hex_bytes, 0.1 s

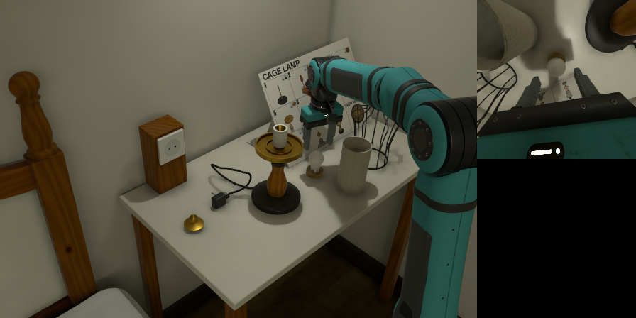R 237 823 1201, 0 100 0, -93 0 -37, 66. Camera 938, 0 59 81, 100 -1 0

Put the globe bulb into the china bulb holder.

7FE7FF87E800800800676
